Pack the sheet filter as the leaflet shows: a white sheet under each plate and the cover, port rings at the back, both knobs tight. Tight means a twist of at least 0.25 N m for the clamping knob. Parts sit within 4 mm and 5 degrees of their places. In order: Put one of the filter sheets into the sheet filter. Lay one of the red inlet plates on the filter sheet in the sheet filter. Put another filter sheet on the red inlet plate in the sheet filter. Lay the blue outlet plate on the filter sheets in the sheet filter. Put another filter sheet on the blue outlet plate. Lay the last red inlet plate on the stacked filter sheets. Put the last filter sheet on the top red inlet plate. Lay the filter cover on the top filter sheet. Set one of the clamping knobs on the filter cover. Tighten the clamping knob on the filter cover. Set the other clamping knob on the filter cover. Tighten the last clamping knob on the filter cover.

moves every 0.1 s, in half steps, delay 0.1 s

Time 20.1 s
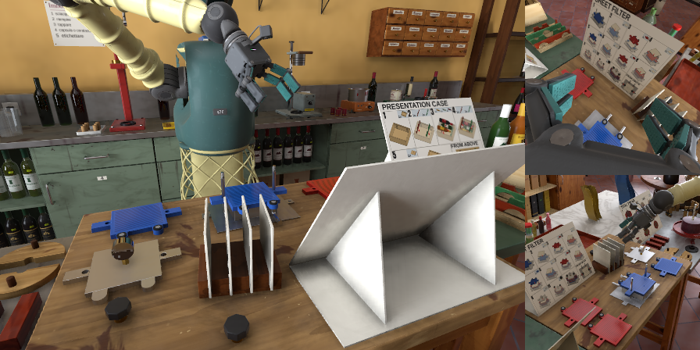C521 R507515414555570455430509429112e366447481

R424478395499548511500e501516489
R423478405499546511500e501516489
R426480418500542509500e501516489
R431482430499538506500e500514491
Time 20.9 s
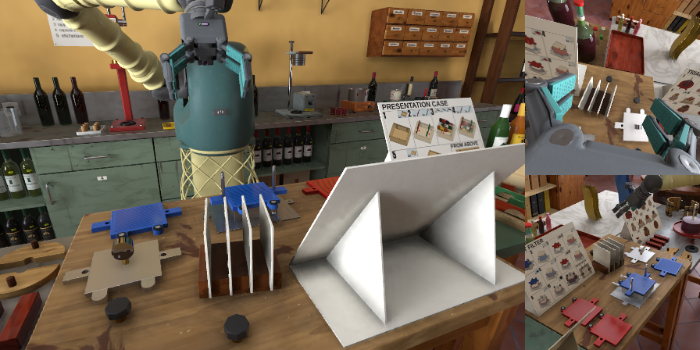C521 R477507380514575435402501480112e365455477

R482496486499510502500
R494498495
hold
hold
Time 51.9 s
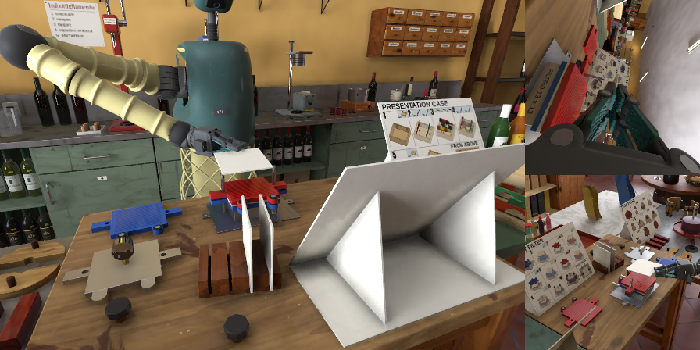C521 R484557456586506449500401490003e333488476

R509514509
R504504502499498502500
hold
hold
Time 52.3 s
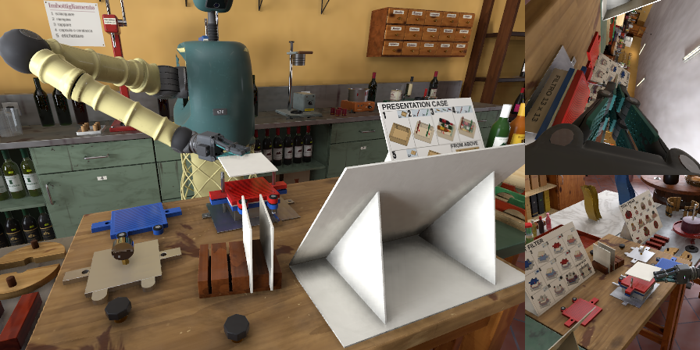C521 R485560458587505452502400493003e335491474

R499518502
R499538502500502500500
R499552502
R501556503
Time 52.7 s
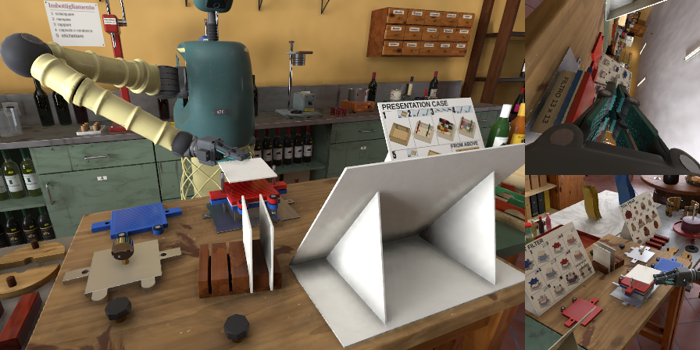C521 R485565458587505451502400493003e336493473

R501546503
R499532502500500500522
R499516502
R502504501
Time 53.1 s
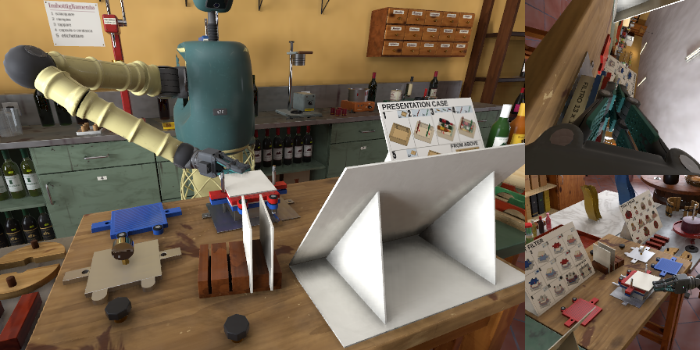C521 R485574458587505451502400493009e338501470

hold
R500500504
R492498523
R487496538
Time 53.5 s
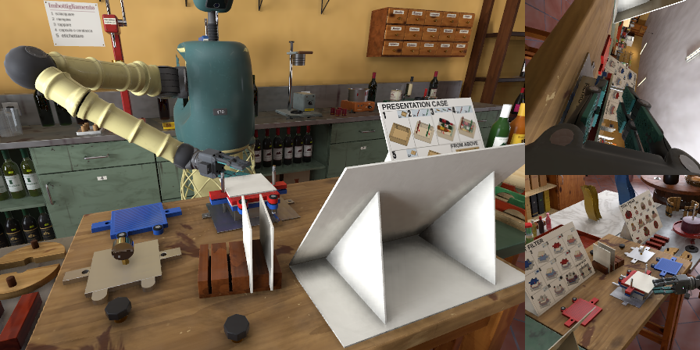C521 R485575459587505451502400493028e339501470

R489490530
R495486509
R506490485
R510496472
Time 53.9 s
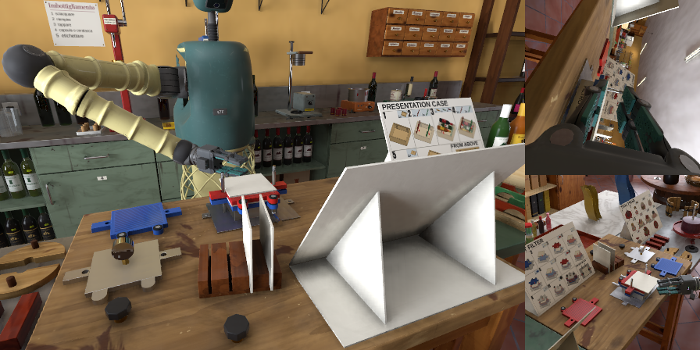C521 R483572463587505451502400493028e337500471

R510500472
R508500480
R506500485
R505500487
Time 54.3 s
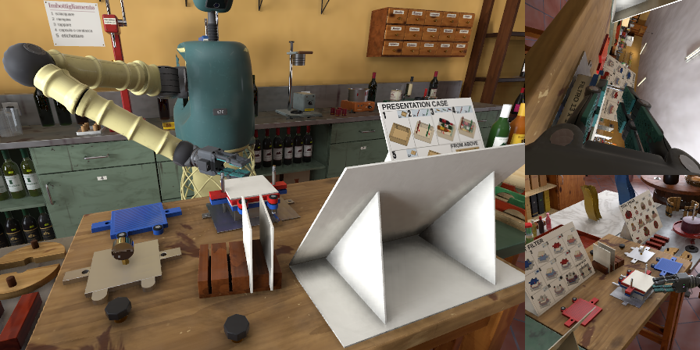C521 R485572458587505451502400493028e338500471

hold
hold
hold
hold
R492492519499502502500
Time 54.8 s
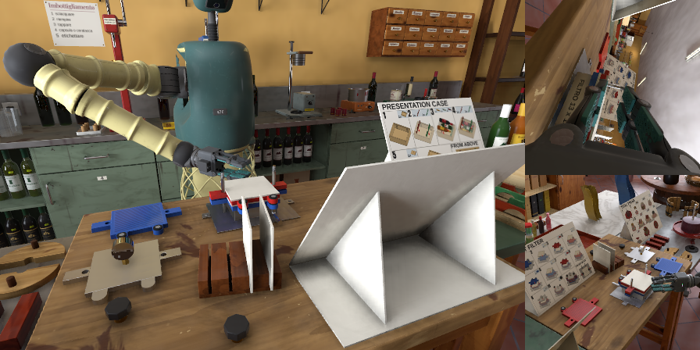C521 R485572456587505451502400493028e338499471

R481484535498506504500
R470482527496516507500
R464488504493528512500
R462496487494534515500
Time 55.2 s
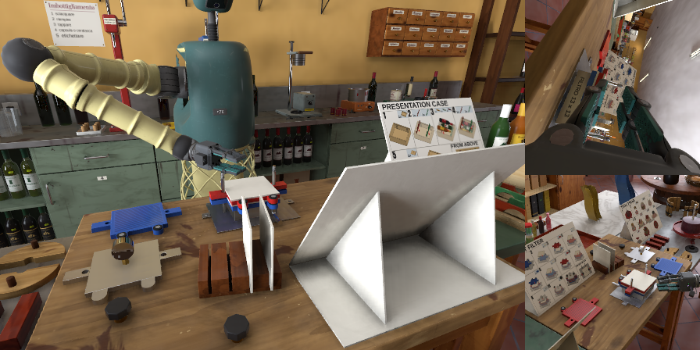C521 R480569461582507444505400495028e337496472

R463498476494534515500
R464498474492536516500
R464498474492536516500
R465498472493536517500
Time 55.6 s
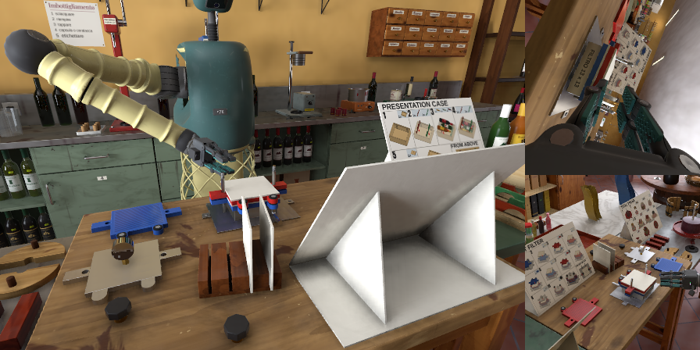C521 R472569457564513424516401497028e342491471

R465498472493538517500
R464498474492538516500
R464498474493536514500
R462498473494536515500
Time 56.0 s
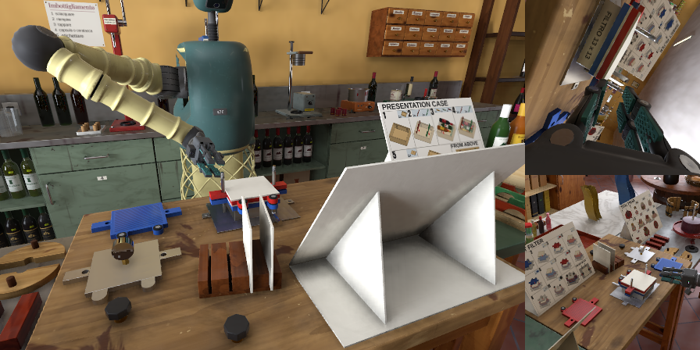C521 R464569451541515410526404496028e349489468

R459498471496538516500
R456498468500538518500
R452500466502536517500
R444500464507534517500
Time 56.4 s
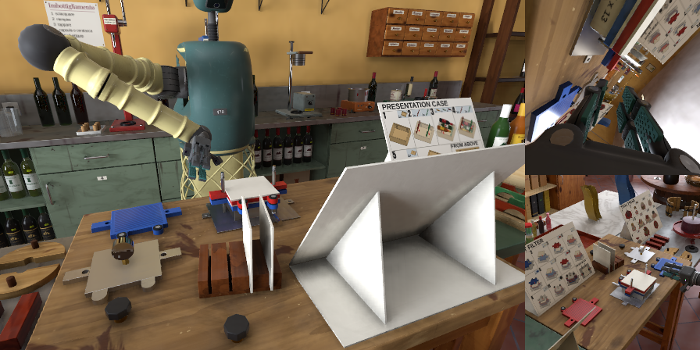C521 R455568445514517402536407489028e355489466

R440502459512534515503
R436504458520530513500e458492516
R436506458528524510504e441490526
R436508459533518506500e426486533
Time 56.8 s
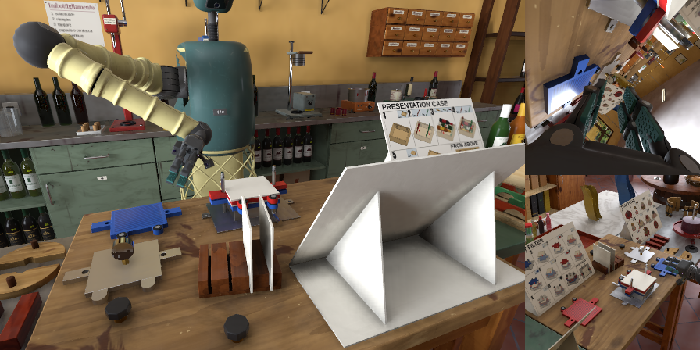C521 R441570436490529405541414469032e351487468

R442508460535512503500
R448508466538506500500
R453508469539502495500
R458508473538498493500
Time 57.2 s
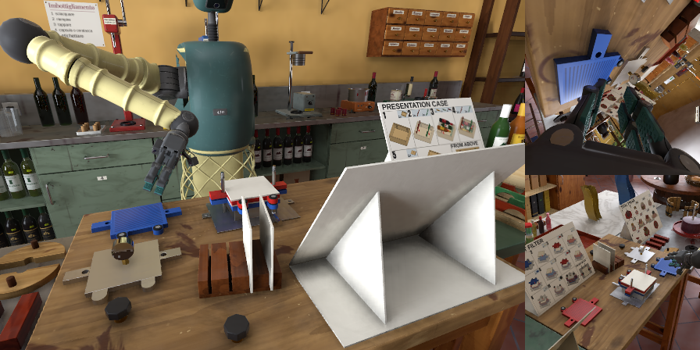C521 R429571428483553417540427445032e335484476

R459508474538496493504
R461508475539496491500
R463508476539496491500e444506538
R463508476539494491500
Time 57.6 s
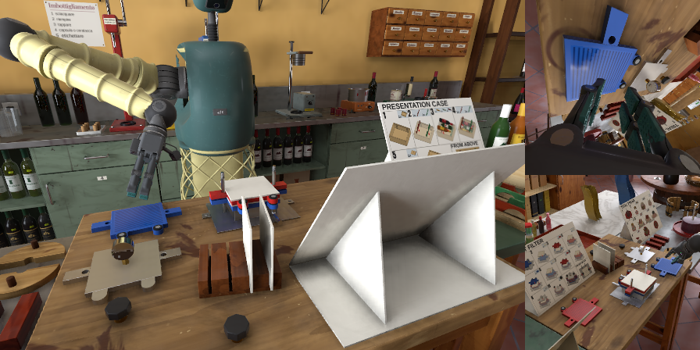C521 R420574422489575435537442427036e321483486

R463508476537494490500
R465506477537496490500
R465506477536496492503
R465506477536494492500
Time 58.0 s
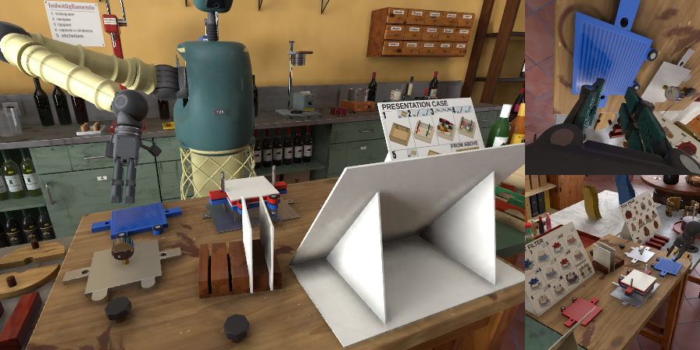C521 R412575417497591458537462415036e312484492

R465508477537494490505
R465508477539496491500e495522497
R465508477538496493500
R468506479533496493500
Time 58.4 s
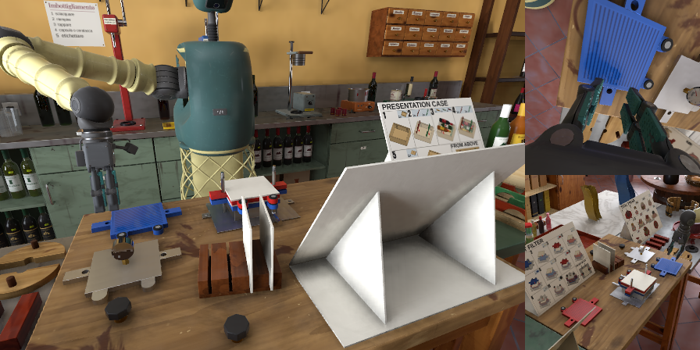C521 R403577412505599485538484409041e310487493

R474504484526496493500
R483502489518498496500
R489502494510498498500
hold
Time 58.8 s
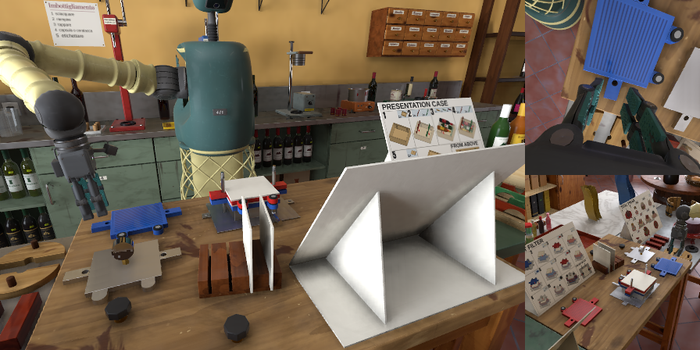C521 R398578409510599503540499408041e311491490

R500498500502500501500
hold
hold
R500514500
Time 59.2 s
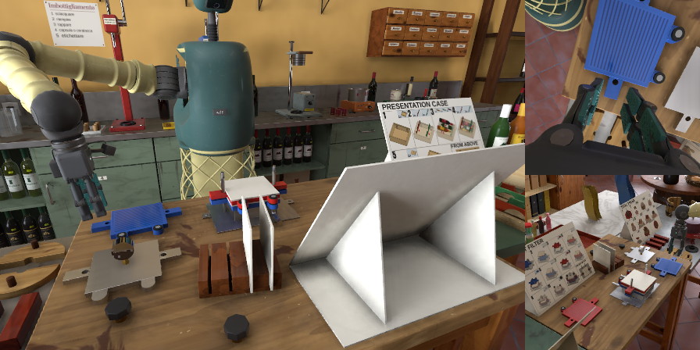C521 R398578408509599505541500409041e312491490

R500526500
R500534500
R500536500
R500530500
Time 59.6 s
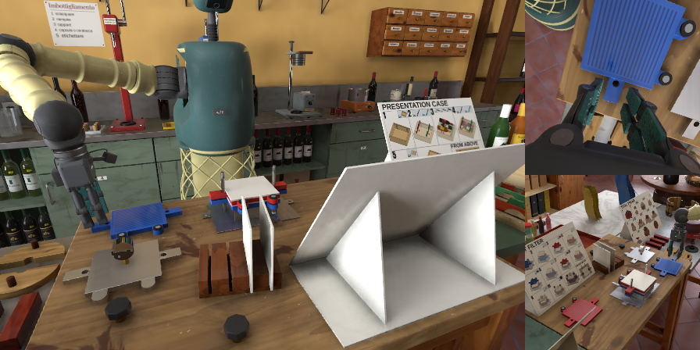C521 R398584408509599505541501409041e312492489

R500522500
R500512500
hold
hold
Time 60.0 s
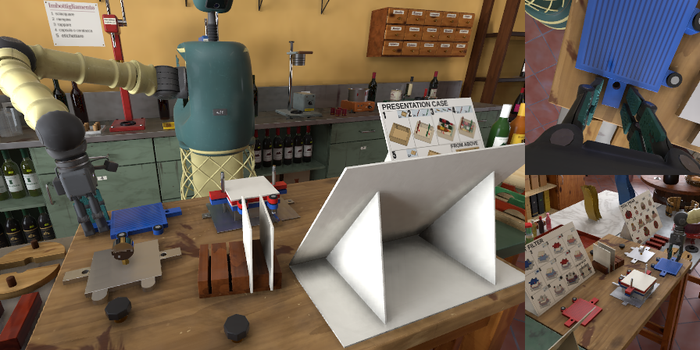C521 R398588408509599504541500409041e313494488

R501498503500500500460
hold
hold
hold
hold
